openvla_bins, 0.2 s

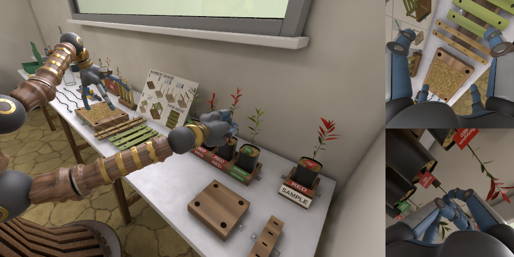R 152 -20 731, 65 -19 73, 16 -91 -38, 0, tips 0 35 115, 8 -1 177, -1 -6 140, -10 -1 178. L -446 -162 953, 22 69 69, 49 53 -69, 195, tips 0 110 179, 110 0 179, 0 -110 179, -110 0 179. Base. Camera 561, 2 -85 -53

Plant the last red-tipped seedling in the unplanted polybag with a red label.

128 135 132 128 128 128 0 128 128 128 128 128 128 128 128 128 128 128 128 128 128 128 128 128 128 255 128 128 128 128 128 128 128 128 128 128 128 128 128 128 128
